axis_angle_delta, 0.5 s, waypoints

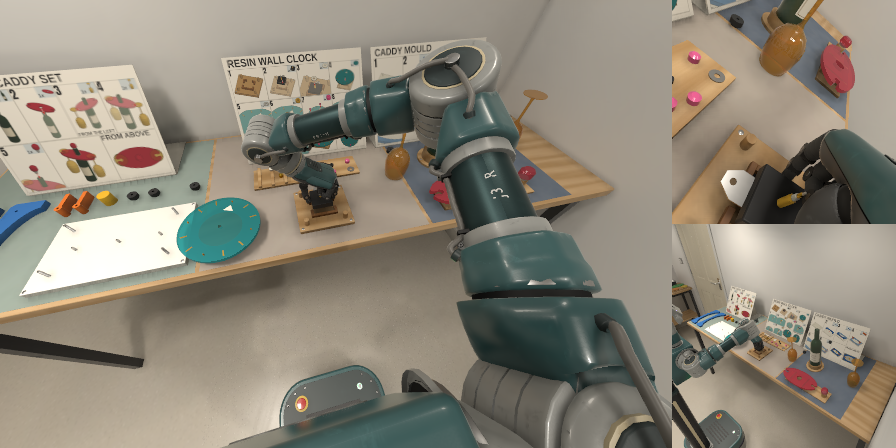R 549 -82 50, 0 -1 -100, 0 -100 1, 34, tips 15 12 124, 15 78 125, 6 45 63, -10 43 56, -22 42 51. Base. Head -14 53. Camera 126 -19 492, 59 -14 -80, -24 -97 0

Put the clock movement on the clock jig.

position: -0.2 -0.3 -1.3; rotation: -0.63 -0.30 -0.71 0.7; gripper: 1.9; thumb: 0.1 1.6 -0.2; index: 0.1 -1.5 -0.3; middle: 0.0 -0.1 0.1; ring: 0.0 -0.1 0.0; little: 0.1 0.0 0.0
head: 0.1 -0.1
